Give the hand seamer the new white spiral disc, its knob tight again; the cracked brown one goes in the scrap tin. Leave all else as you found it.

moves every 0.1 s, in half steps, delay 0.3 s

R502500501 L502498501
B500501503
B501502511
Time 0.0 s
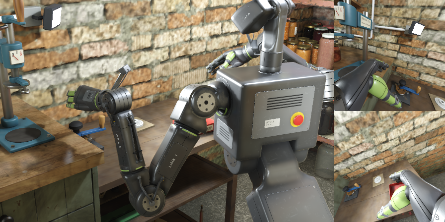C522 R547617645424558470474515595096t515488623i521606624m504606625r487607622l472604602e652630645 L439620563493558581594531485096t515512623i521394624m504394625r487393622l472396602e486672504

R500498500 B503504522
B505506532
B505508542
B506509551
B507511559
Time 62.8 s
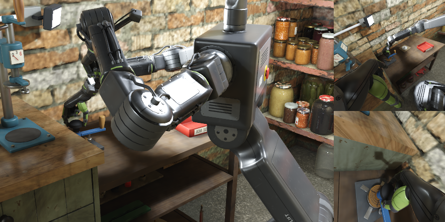C522 R413663616501600500400501496029t516517624i515577626m507544568r490540561l479540555e508606646 L463589513529594518553500415072t515512623i515394624m506456574r490460566l479461560e489576422

R503498503499480501500
Rm500501498r500501499l500501498
hold
hold
R501494501r500501499
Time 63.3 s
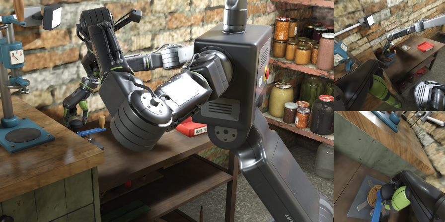C522 R413663616500600500413500450029t515517624i515577625m507544565r490541557l478540552e507605645 L463589513529594518553500415072t515512623i515394624m506456574r490460566l479461560e489577422

R503490503
R501486501
R501484501
hold
hold
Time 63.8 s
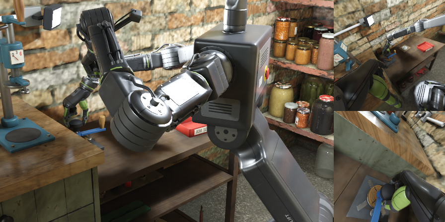C522 R413662616500600500413500450029t515517624i515577625m507545563r490542556l478541551e507605645 L463589513529594518553500415072t515512623i515394624m506456574r490460566l479461560e489577422

R503496500
hold
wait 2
R507478501
R517462502
R543470505500500500500
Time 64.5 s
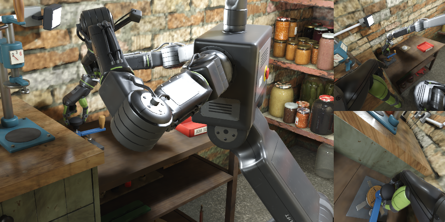C522 R413660616500600500413500450029t515516624i515577625m507545563r490542556l478541551e507604645 L463589514529594518552500415072t515512623i515394624m506456574r490460566l479461560e489577422

R569492509
R591512512e572502558
R601522514500502500500
R605528515
R605526512499502499500
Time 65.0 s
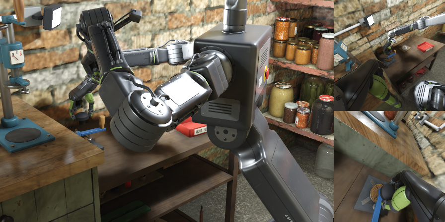C522 R421655617500600500413500450029t515516624i515577625m507545563r490542556l478541551e514603653 L463589513529594518553500415072t515512623i515394624m506456574r490460566l479461560e489577422

R605526512
R604528513
R604528513
R605528512499502499500
R606528513
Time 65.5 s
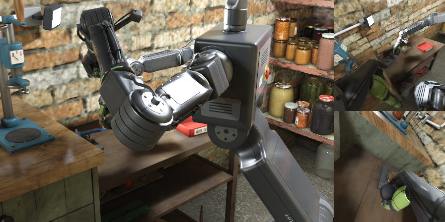C522 R449663621500600500412500452029t515516624i515577625m507545563r490542556l478541551e538604666 L463589514529594518553500415072t515512623i515394624m506456574r490460566l479461560e489576422

R601528514501502499500
R584532511
R562536507
R535538504
R516538501
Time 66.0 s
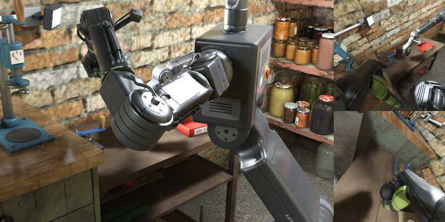C522 R477671625500600500412500453029t515516624i515577625m507545563r490542556l478541551e562601672 L463589514529594518553500415072t515512623i515394624m506456574r490460566l479461560e489576422

R506524500
hold
hold
R500498500
hold
